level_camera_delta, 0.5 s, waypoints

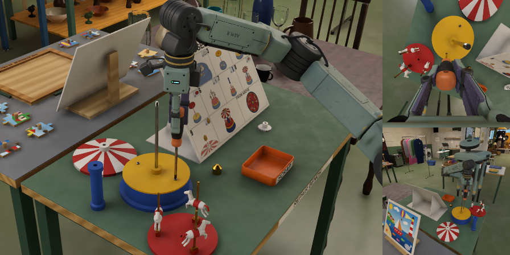R -7 609 1019, 0 100 0, 13 0 99, 31. Base. Camera 835, 2 52 85, 100 -4 0

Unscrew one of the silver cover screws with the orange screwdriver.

R502502501500368499491 B500500500
